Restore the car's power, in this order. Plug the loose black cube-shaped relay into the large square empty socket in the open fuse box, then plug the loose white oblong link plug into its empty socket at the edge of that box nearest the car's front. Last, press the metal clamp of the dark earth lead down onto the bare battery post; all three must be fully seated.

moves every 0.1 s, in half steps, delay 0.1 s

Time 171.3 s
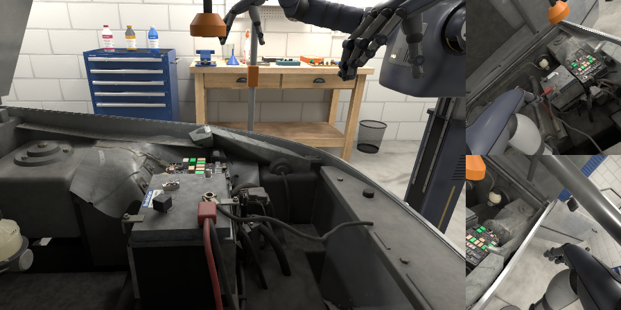C524 R505509484500600500400500495096t515488623i521606624m504606625r487607622l472604602e558483559 L557515368500600500600500506096t515512623i521394624m504394625r487393622l472396602e640513342

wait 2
Li501500500r500511501l500502501
Li502500500m501500500r500542494l502524507
Lm502500500r502564467l506554496
Li502500500r503552448l507561468
Ll504538454
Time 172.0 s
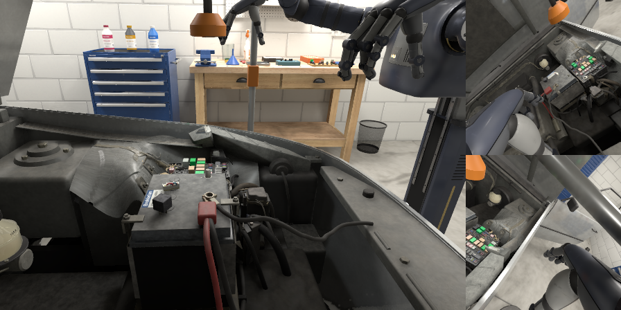C524 R505509484500600500400500494096t515488623i521606624m504606625r487607622l472604602e558483559 L557515368500600500600500506096t515512623i523395624m505394625r488437614l474422609e640513342

Ll502512463
Ll500500483
Lt500499500i500501500m500501500r500499495l501500494
L486508499t500491501i500512501m500509500
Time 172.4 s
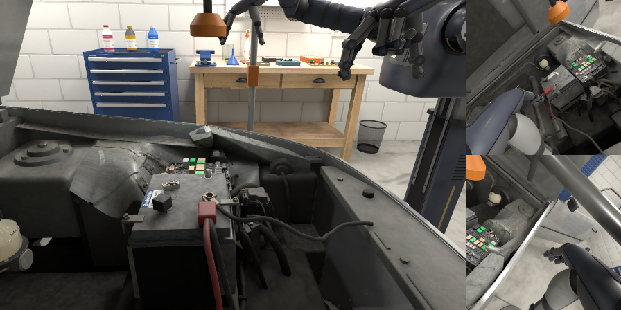C524 R505509484500600500400500494096t515488623i521606624m504606625r487607622l472604602e558483559 L557515368500600500600500506096t515512623i524395624m506394625r490461571l479461562e640513342

L463522497t500489501i500515501m500512500
L438534495500500503500t500485501i500513500m500512500
L420542494t500487500i500511500m500512500
L414548491t500487500i500512500m500512500e498334504
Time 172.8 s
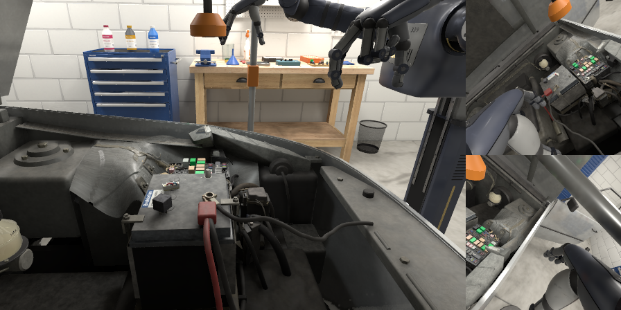C524 R505509484500600500400500494096t515488623i521606624m504606625r487607622l472604602e558483559 L550519368500600500600500505078t515501624i524409625m506405625r490460567l479461559e641507341

L414548491500498503500t500486500i500513500m500512500
L411550494500500506500t500487500i500511500m500512500
L408548493i500505500m500510500
L410550492502500506500t500498500i500503500m500505500
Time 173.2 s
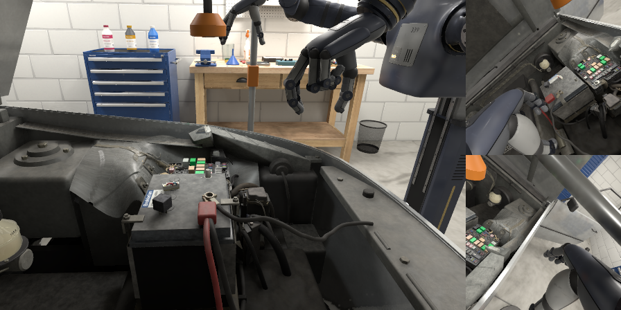C524 R506509484500600500400500494096t515488623i521606624m504606625r487607622l472604602e558483559 L532529366499600499600501505047t515484624i524424625m506420625r490460567l479461559e634475344

L410550495t500502500m501500500
L411550494500500506500t500492499i499506499m500504499r500500498l500499499
L410548495500500506500t500498500i500501500m500502500r500500499l500499500
L412548495500500506500t500491499i500504500m500505499r500500499
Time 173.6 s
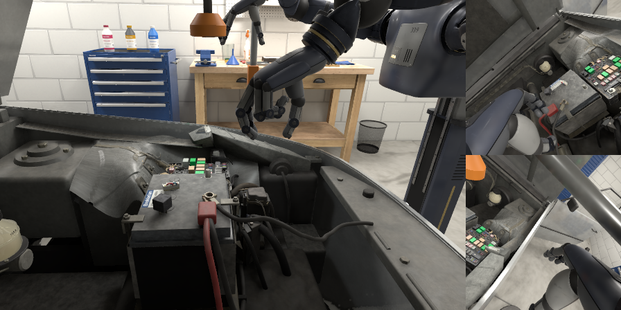C524 R505509484500600500400500495096t515488623i521606624m504606625r487607622l472604602e558483559 L513540364497600500600503505039t515481624i524428625m506425625r490460566l479461559e614469351

L417546494t500503500i500497500m500499500r500500501l500500501
L427542494501498504500i500498500
L438534495
L458522496500500503500
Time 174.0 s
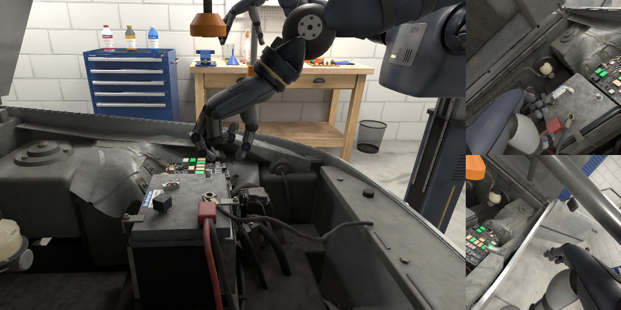C524 R505510484500600500400500495096t515488623i521606624m504606625r487607622l472604602e558483559 L495550363495600500600505505035t515478624i523428625m506427625r490460566l479461559e596474358

hold
L497502500500500503500
hold
hold
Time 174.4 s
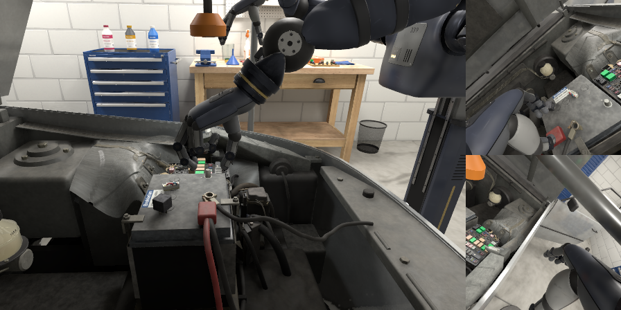C524 R505510484500600500400500494096t515488623i521606624m504606625r487607622l472604602e558483559 L489553362493600500600507505038t515480624i524427625m506427625r490460566l479461560e592478360

L502498499
L504494492
L509486479497498500500
L516476466494496500500
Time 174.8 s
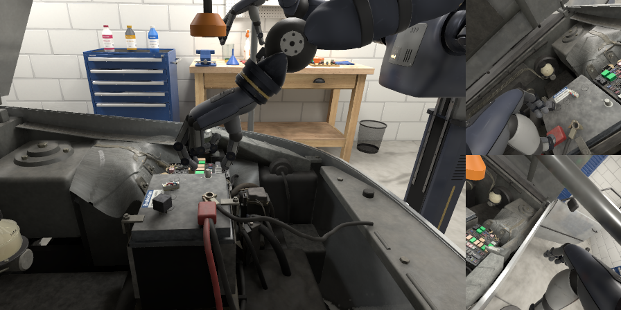C524 R505510484500600500400500494096t515488623i521606624m504606625r487607622l472604602e558483559 L490552362493600500600507505038t515480624i524427625m506427625r490460566l479461560e592478360

L524466454493496501500
L532460442493494501500
L542456431492492499500
L551454424492492499500
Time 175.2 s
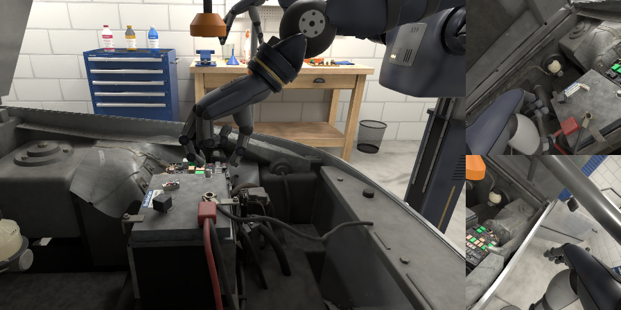C524 R505510484500600500400500494096t515488623i521606624m504606625r487607622l472604602e558483559 L495546352493600495599508509038t515480624i524427625m506427625r490460566l479461560e598475357

L558454420492492499500
L567456421492490499500
L574462423493490498500
L577472427496492498500e573508472
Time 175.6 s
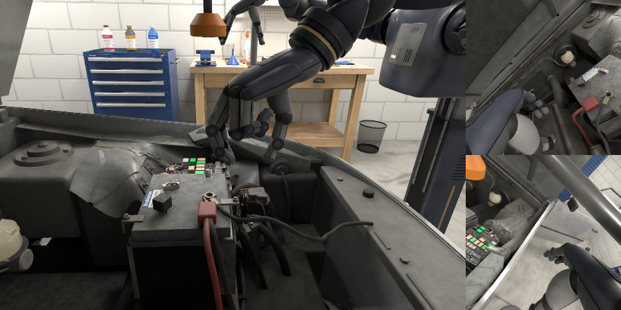C524 R505510484500600500400500494096t515488623i521606624m504606625r487607622l472604602e558483559 L507536335493599488599508515038t515480624i524427625m506427625r490460566l479461560e612474350

L579482436497492497500
L578492447500492497500
L575502458502494496500
L565514472505498496500
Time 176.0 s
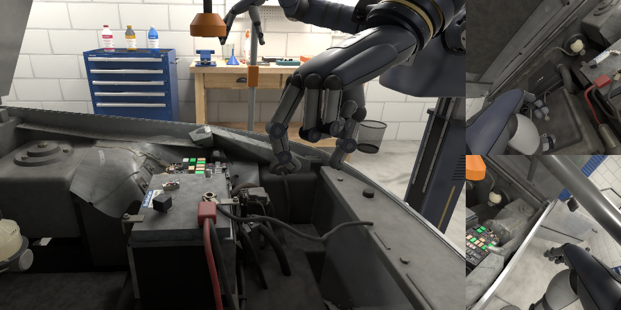C524 R505510484500600500400500494096t515488623i521606624m504606625r487607622l472604602e558483559 L524532321495599486598508520038t515480624i524427625m506427625r490460566l479461560e628478344

L554522486505500496500e549556487
L541528502506502498500e536560490
L528528518506506498500e526570494
Re500500500 L516530531506508498500e513572497
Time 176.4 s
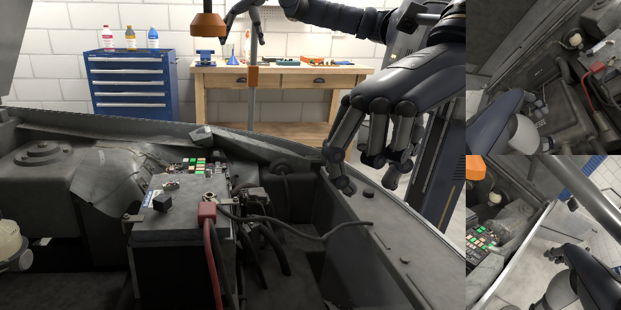C524 R505509484500600500400500494096t515488623i521606624m504606625r487607622l472604602e558483559 L536536317497599490598506521038t515480624i524427625m506427625r490460566l479461560e639491341

L502526540506510500500e501572502
L490520550506514500500e491570505
L482516557504516502500e482564507
L476508559503516503500e474558509
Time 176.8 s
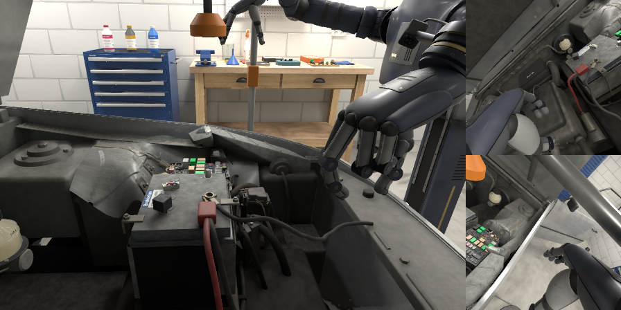C524 R505509484500600500400500495096t515488623i521606624m504606625r487607622l472604602e558482559 L536542326496600494599505514038t515480624i524427625m506427625r490460566l479461560e640507341

L472500560503514503500e468552511
L471496558501514504500e463546512
L471492556500514503500e463538512
L471488550498514504500e466530513
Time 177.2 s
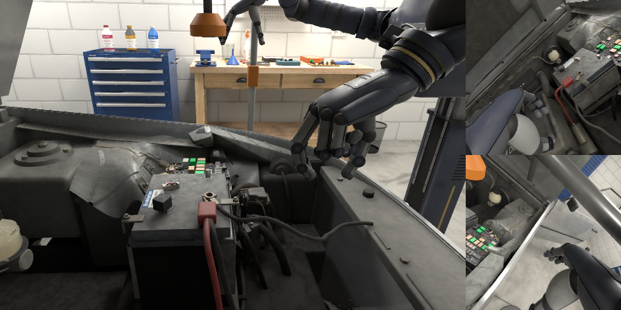C524 R505510484500600500400500494096t515488623i521606624m504606625r487607622l472604602e558483559 L531542339493600496600507502038t515480624i524427625m506427625r490460566l479461560e634519343

L476486543498512504500e471522512
L483488535498510504500e476516509
L486492527500508503500
L491494518
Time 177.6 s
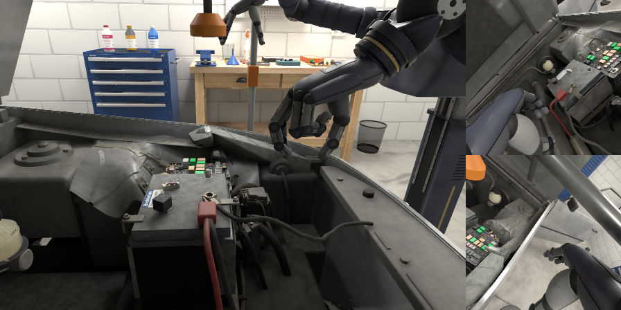C524 R505509484500600500400500494096t515488623i521606624m504606625r487607622l472604602e558482559 L525540348490599495599510493038t515480624i524427625m506427625r490460566l479461560e627524346

L495496507
hold
hold
L498502501498502501500
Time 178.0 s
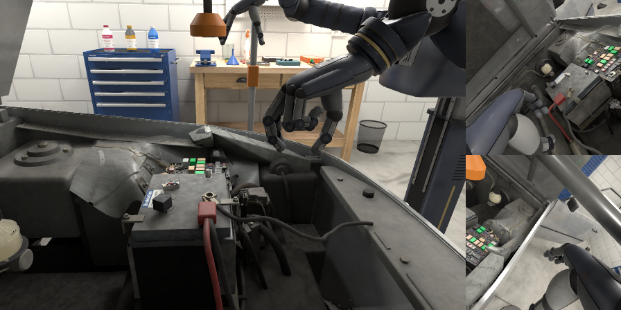C524 R505510484500600500400500494096t515488623i521606624m504606625r487607622l472604602e558483559 L524539350489599496599510492038t515480624i524427625m506427625r490460566l479461560e626525346

L478508505498504501500
L452516509497508503500
L429526512495512504500
L418532517495516504500
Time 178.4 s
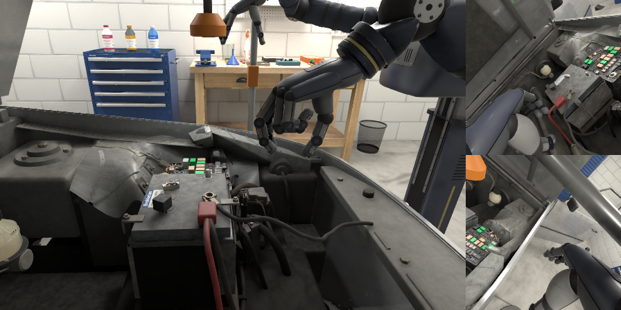C524 R506509484500600500400500494096t515488623i521606624m504606625r487607622l472604602e558483559 L519541351488599495599511488038t515480624i524427625m506427625r490460566l479461560e621527348

L413532518494516505500
L413530518494516505500
L413532518495516507500
L413534515495516507500
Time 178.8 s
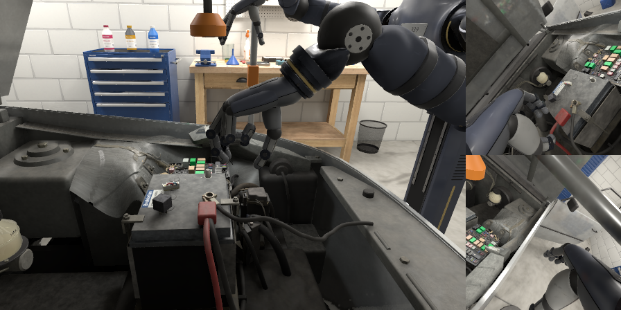C524 R505510484500600500400500495096t515488623i521606624m504606625r487607622l472604602e558483559 L501548355485599493596513476038t515480624i524427625m506426625r490460566l479461560e604531357

L413536515495514507500
L416538515495514507500
L423540515495514507500
L434540511495512507500
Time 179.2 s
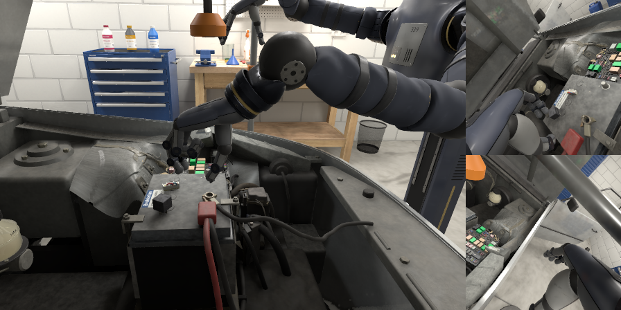C524 R505510484500600500400500495096t515488623i521606624m504606625r487607622l472604602e558483559 L482555358481598493592516465038t515480624i524427625m506426625r490460566l479461560e588529368

L450536508495508504500
L464530504497506503500
L481516503
hold
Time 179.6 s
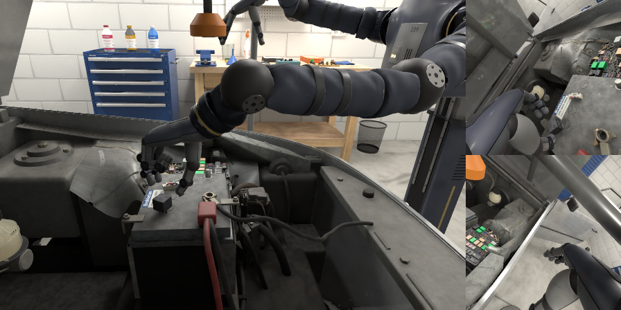C524 R505510484500600500400500495096t515488623i521606624m504606625r487607622l472604602e558483559 L471563360478597492589517458038t515480624i524427625m506426625r490460566l479461560e575521379

hold
hold
hold
L497508500
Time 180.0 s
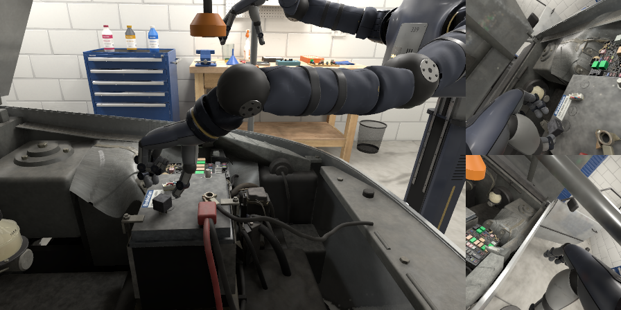C524 R505509484500600500400500494096t515488623i521606624m504606625r487607622l472604602e558483559 L470563361477597492589517457038t515480624i524427625m506427625r490460566l479461560e575521380

L497516500
L497522503
L497524503
L498522501
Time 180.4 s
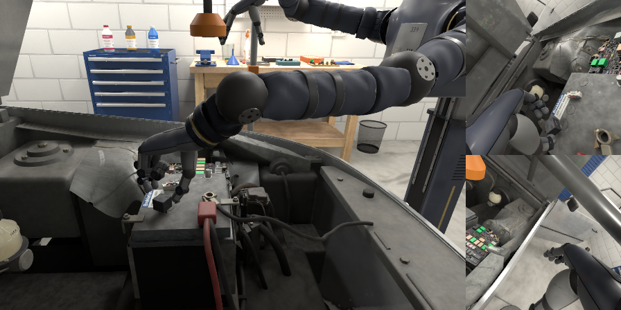C524 R505510484500600500400500494096t515488623i521606624m504606625r487607622l472604602e558483559 L469566361477597492589517458038t515480624i524427625m506427625r490460566l479461560e573520381

L500516500
hold
L500502500
hold
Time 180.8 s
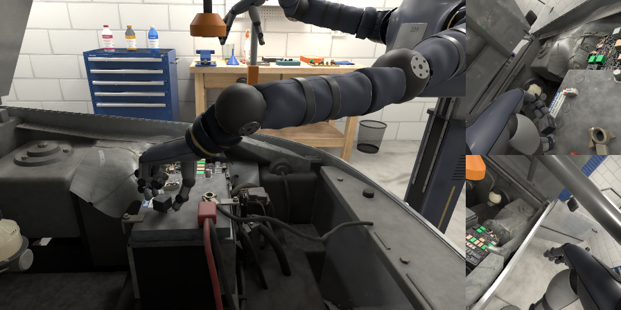C524 R505510484500600500400500494096t515488623i521606624m504606625r487607622l472604602e558483559 L469570361477597492589517458038t515480624i524427625m506427625r490460566l479461560e572519383

Lt500492500i500508500m500508500
Lt500489500i500511500m500511500
Lt500489500i500511500m500511500
Lt500498500i500501500m500501500
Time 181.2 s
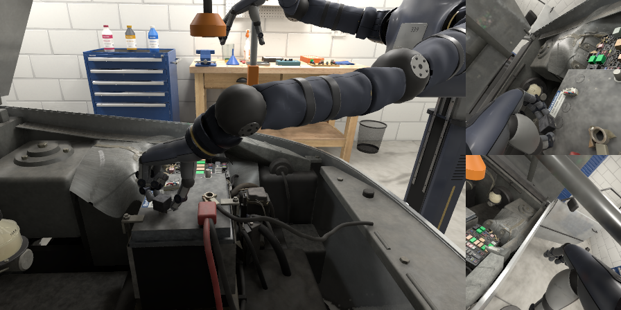C524 R505510484500600500400500494096t515488623i521606624m504606625r487607622l472604602e558483559 L469570361477597492589517458026t515474624i524433625m506433625r490460566l479461560e572519383

Lt501488497i499504498m500503498r500499498l500500498
L500500500t502478492i498509496m500508495r500500497
Lt503474490i498512496m500511495l501500497
Lt503474490i498514496m499513495r500500497
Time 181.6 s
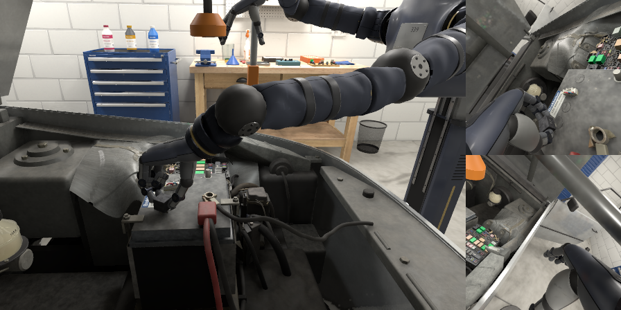C524 R505510484500600500400500494096t515488623i521606624m504606625r487607622l472604602e558483559 L469570361477597492589517458020t515470624i523436625m506435624r490460565l479461558e572519383

Lt502475491r500500497l501499498
Lt502476491r500500497l500500498
Lr500500497l500500498
hold
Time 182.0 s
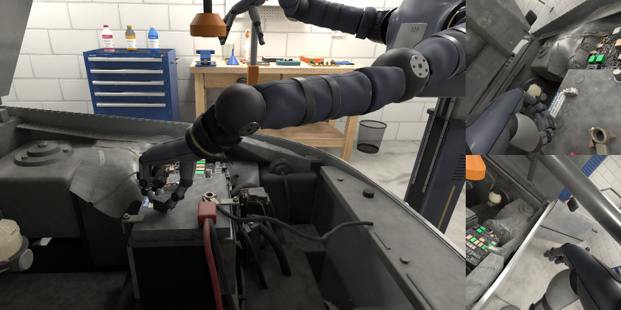C524 R505510484500600500400500494096t515488623i521606624m504606625r487607622l472604602e558483559 L469570361477597492589517458019t515470624i523436625m506436624r490460561l479460555e572519383

Lt502475490r500500497l500499498
L500486503
L499464511500498500500
L497460531500492500500r499499499l500499498
L494474565499484498500
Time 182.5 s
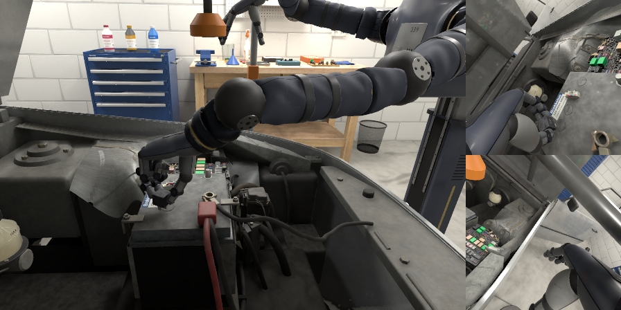C524 R505510484500600500400500494096t515488623i521606624m504606625r487607622l472604602e558483559 L469567362477597491589517458019t515470624i523436625m506436624r491460558l479459553e573521382

L489490590499478498500
L488498598499476498500r500499499
L488500598500476497500
L488500598502478499500
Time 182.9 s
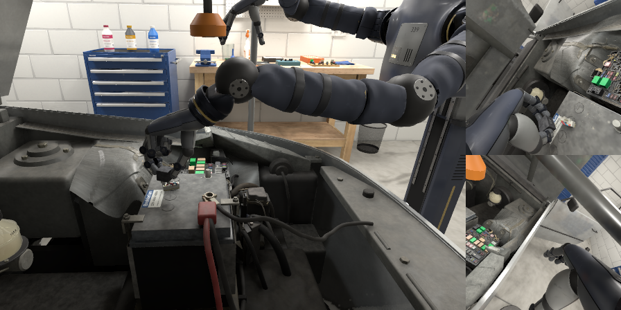C524 R505510484500600500400500494096t515488623i521606624m504606625r487607622l472604602e558483559 L467563378480597487594516471019t515470624i523436625m506436624r490459557l478458551e577530382

L489500596502478499500r500498499
L490506594500478497500
L490514594500480497500
L491524591500482500500
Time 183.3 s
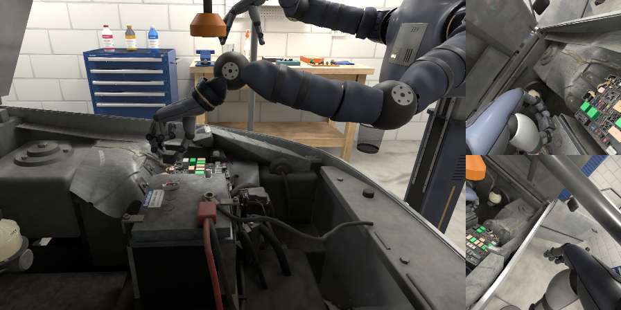C524 R505509484500600500400500494096t515488623i521606624m504606625r487607622l472604602e558483559 L465564398484597484598514487019t515470624i523436625m506436624r490457556l478458551e574534391

L494536589500484500500
L495542585500486500500
L496544579500490500500e488506552
L496548566500492500500
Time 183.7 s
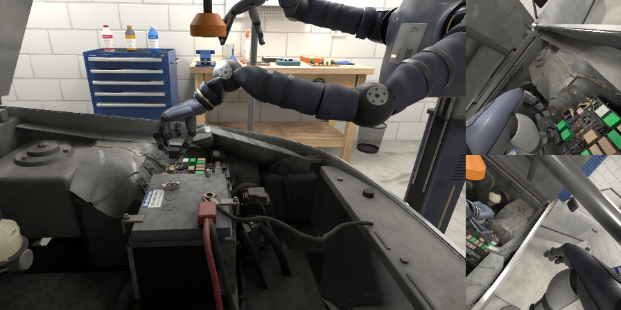C524 R505510484500600500400500494096t515488623i521606624m504606625r487607622l472604602e558483559 L463571418486598483599514499019t515470624i523436625m506436624r490457556l478458551e571537403

L497548547500494500500
L499546524
L501532507
L500516500
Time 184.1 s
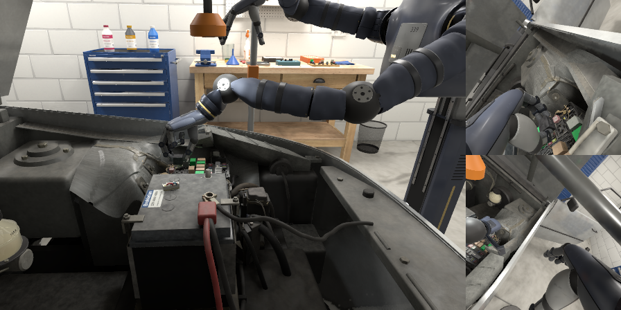C524 R505510484500600500400500494096t515488623i521606624m504606625r487607622l472604602e558482559 L463581428487598482599514504019t515470624i523436625m506436624r490457556l478458551e570538412

hold
hold
hold
L501500502t501475491m500511496
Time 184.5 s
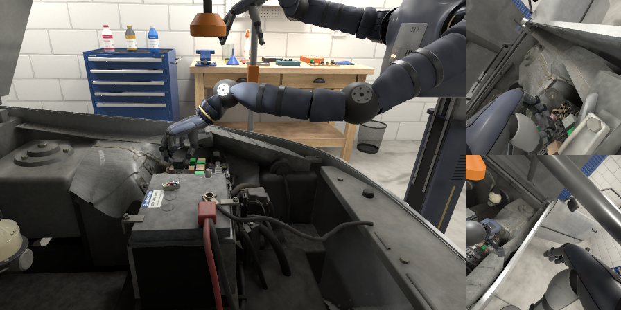C524 R505510484500600500400500494096t515488623i521606624m504606625r487607622l472604602e558483559 L463583428487598482599514503019t515470624i523436625m506436624r490457556l478458551e570538412

L501504504
L500506506
L500506503
L500504500
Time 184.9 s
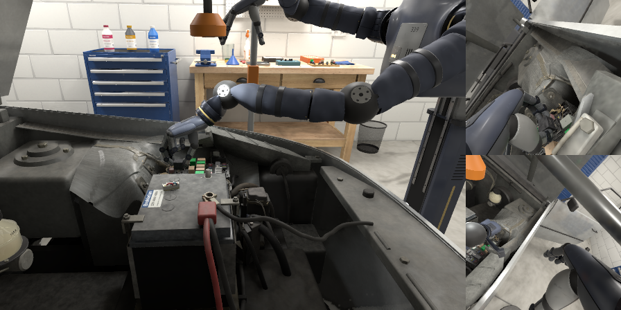C524 R505510484500600500400500494096t515488623i521606624m504606625r487607622l472604602e558483559 L463584429487598482599514503019t514470624i523436625m506435625r490457556l478458551e570539413

L500506500
L500506500
L500506500
L502506499
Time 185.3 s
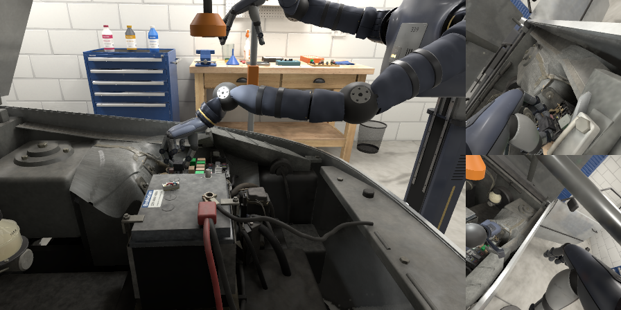C524 R505510484500600500400500494096t515488623i521606624m504606625r487607622l472604602e558483559 L463585429487598482599514503019t514470624i523436625m506435625r490457556l478458551e570539413

L502508499
L502512499
L500514500
L500500500
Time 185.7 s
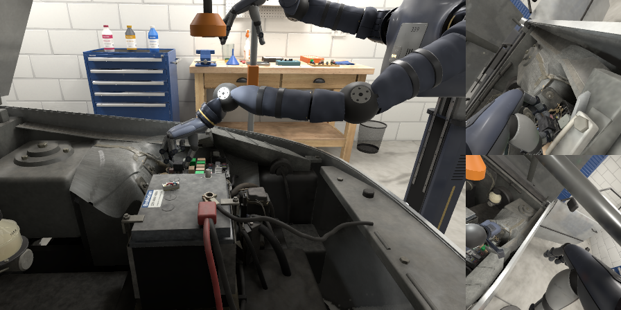C524 R506509484500600500400500494096t515488623i521606624m504606625r487607622l472604602e558482559 L463586429486597482599515503019t513470624i523436625m506435625r490457556l478458551e570539414

hold
hold
hold
hold
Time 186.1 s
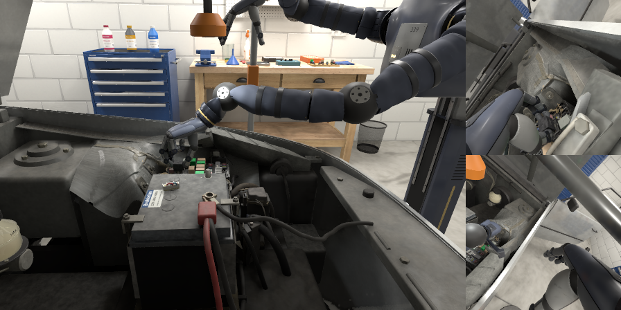C524 R505510484500600500400500494096t515488623i521606624m504606625r487607622l472604602e558483559 L463586429487598482599514503019t513470624i523437625m506435625r490457556l478458551e570539414

Lt504475490m500512495
L500502500500498500500
L502502499500494500500
L500502500500490500500
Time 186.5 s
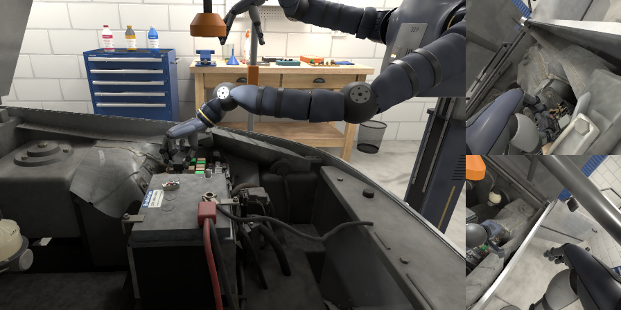C524 R505509484500600500400500494096t515488623i521606624m504606625r487607622l472604602e558483559 L463586429487598482599514505019t514470624i523437625m507435625r490457556l478458551e570539414

L500502500500488500500
L500504500500490500500
L500504500498494501500
L500504500
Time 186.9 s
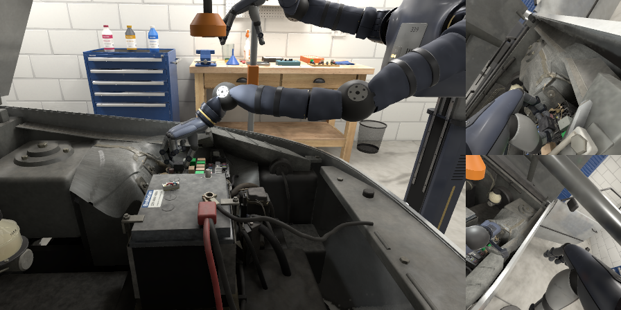C524 R505509484500600500400500494096t515488623i521606624m504606625r487607622l472604602e558483559 L463586429488598481598514512019t514470623i523437625m507435625r490457556l478458551e569538416

hold
hold
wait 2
L502502499t503481494i499510497m499509497
Lt501493498i500503499m500503499
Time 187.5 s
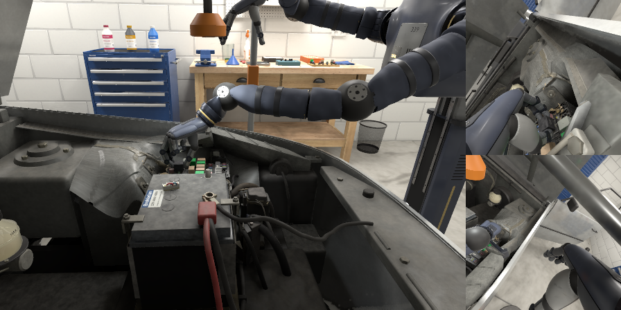C524 R505509484500600500400500494096t515488623i521606624m504606625r487607622l472604602e558483559 L463586429488597481598515512019t514470623i523437625m507435625r490457556l478458551e569538416

Lt500501500i500499500m500499500
Lt500502500i500498500m500498500
Lt500503500i500497500m500497500
Lt500502500
L500498500m500499500
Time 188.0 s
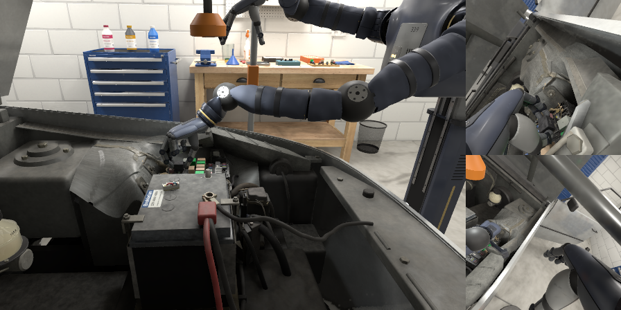C524 R505510484500600500400500494096t515488623i521606624m504606625r487607622l472604602e558483559 L463586429488597481598515512024t514472623i523433625m507432625r490457556l478458551e569538416

L500488500m500501500
L499476498503500497500
L498470491521508490500t500502500r500501501l500500501
L497470487535516486500t501498501i500504500m500503500r500503510l501503509
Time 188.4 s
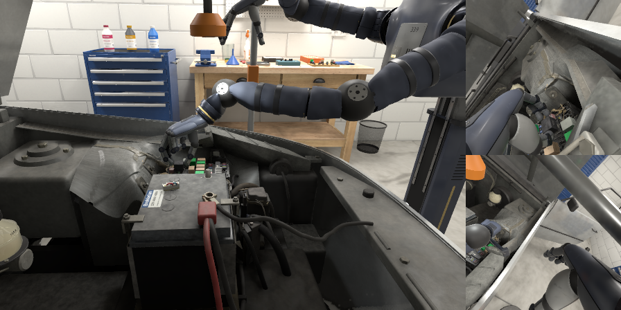C524 R505510484500600500400500494096t515488623i521606624m504606625r487607622l472604602e558483559 L463583429490598483598512512026t514473624i523433625m507433625r490457556l478458551e569538415

L497480490528514490500t501497501m500504500
Li500505500m500504500
Lt500495500i500505500m500504500
Lt500495500i500505500m500504500
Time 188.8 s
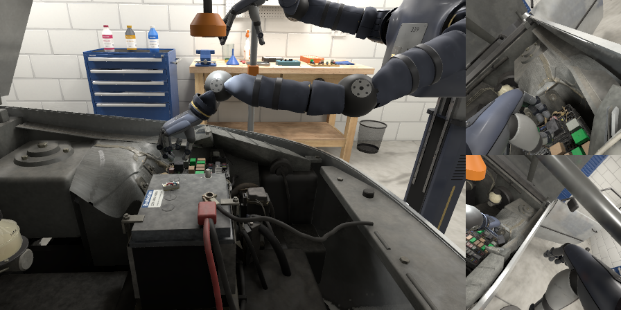C524 R505510484500600500400500494096t515488623i521606624m504606625r487607622l472604602e558483559 L462580428495600499600505506019t515471625i523437625m507437625r490460566l479462560e568534412

L500500500t500495500i500505500m500504500
Lt500495500i500504500m500505500
Lt500499500i500501500m499500500
Lt501492498i499504499m499503499r500500499l500499499
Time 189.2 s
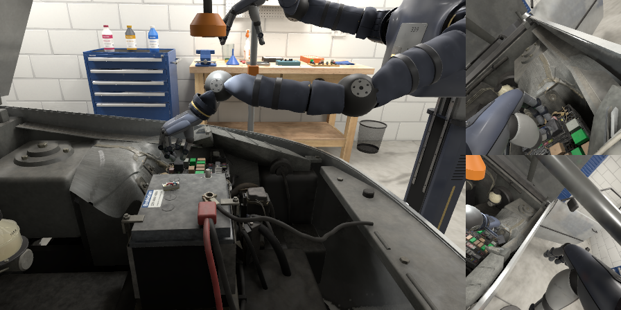C524 R505509484500600500400500494096t515488623i521606624m504606625r487607622l472604602e558483559 L462580428495600499600505506007t515465625i523443625m507442625r490460566l479461560e568534412

Lt500498500i500501500m500502500r500500501l500499500
Lt501491498i500504499m500504499r500500499l500499499
Lt501484494i499508497m500508497r500500497l500500497
Lt499502501i500499501m500500501r500500501l500501500
